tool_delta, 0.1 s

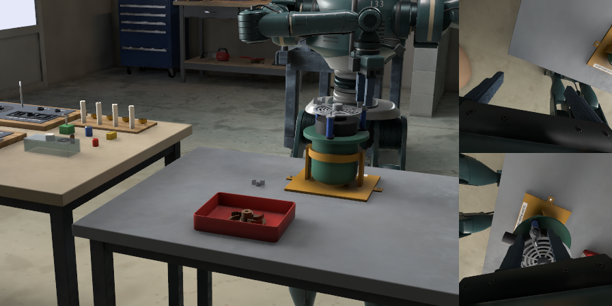R 357 364 1681, -1 100 0, 21 0 -98, 43. L 684 289 1665, 0 100 0, -97 0 24, 110. Base. Camera 599, 0 29 96, 100 0 0

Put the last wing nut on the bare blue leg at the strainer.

R500500500500500500509 L500500500 B500500500
